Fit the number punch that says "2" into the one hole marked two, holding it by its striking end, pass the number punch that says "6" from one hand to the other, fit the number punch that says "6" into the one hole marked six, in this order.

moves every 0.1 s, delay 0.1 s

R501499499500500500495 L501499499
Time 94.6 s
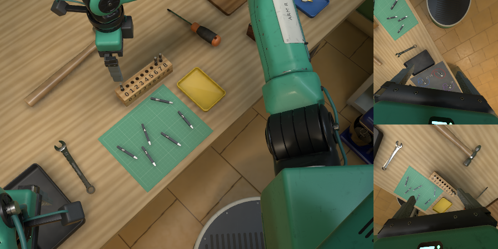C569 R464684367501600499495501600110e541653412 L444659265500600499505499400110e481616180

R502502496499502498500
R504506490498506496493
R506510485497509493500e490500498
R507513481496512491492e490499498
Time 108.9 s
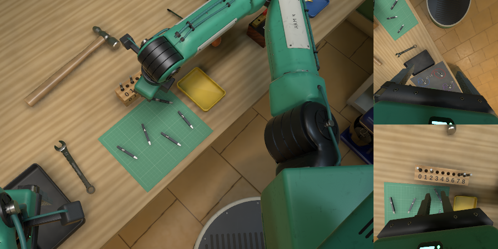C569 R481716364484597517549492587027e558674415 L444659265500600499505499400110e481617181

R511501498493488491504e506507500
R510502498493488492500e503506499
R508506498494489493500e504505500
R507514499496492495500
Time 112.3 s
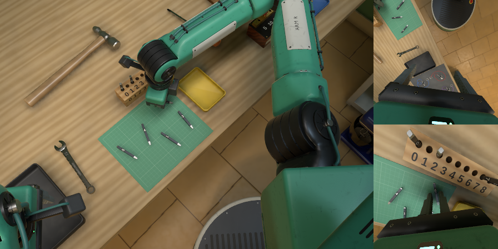C569 R487733361500600500522500597016e562677415 L446661269504600504516504401100e480618181

R501499492 L510510517507485495500
R502499491500501500500 L510510517507484495493
R501499492500507500500 L510510517507484494500
R500499494500513500500 L510510517507485494494
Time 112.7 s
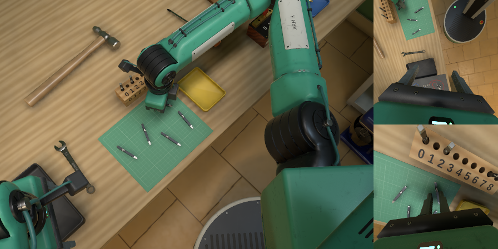C569 R487733358500600500524500597016e561676415 L449666276508599514537510408087e478620181

R499499494500516500500 L509510517508485495500e497505500
R499499494500517501500 L509510517508484495494
R499498494500517501500 L510510517507484495500
R499498494499517500500 L509510517507485495494
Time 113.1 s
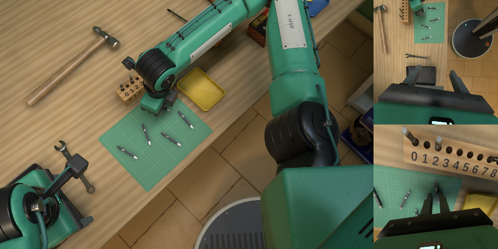C569 R486733356500600501550500587016e557674415 L453671285512595529562516423075e477623181

R498499494499517500500 L509510517507485495500
R498499495500516501500 L508510517507484495493
R498499495500516501500 L509510517507485495500
R498499495500516500500 L509509517507485495494
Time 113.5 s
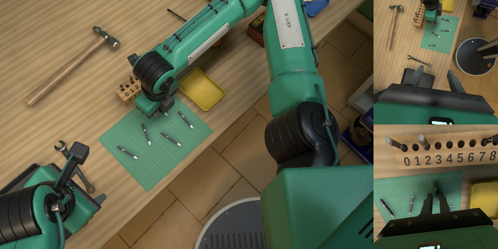C569 R485733354499600500570500571016e554673415 L457676293511591541579517441062e476625181

R497499495500517500500 L508509517507484495500
R497499495500517500500 L508510516507484495494e500499503
R497499496500516501500 L508510516508485495500e501497504
R497499496500516501500 L508509517508485495494
